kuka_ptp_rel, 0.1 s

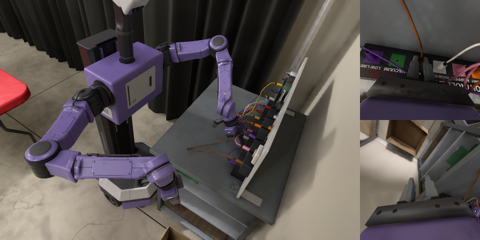R joints 106 67 82 101 -51 -94 16, 543 -297 932, 20 21 -96, -72 70 0, 27. L joints 114 33 53 100 -96 -60 97, 627 150 848, 59 3 -81, -4 100 0, 12. Torso joints 649. Base. Camera 702 -604 1674, -35 60 -72, 82 57 8

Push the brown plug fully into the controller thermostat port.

R: PTP_REL {A1 -0.04, A2 -0.11, A3 -0.03, A4 -0.02, A5 -0.06, A6 0.08, A7 0.04}
L: PTP_REL {A1 -0.06, A2 0.11, A3 -0.11, A4 0.10, A5 -0.21, A6 0.12, A7 0.06}
L: GRIP(6.4)
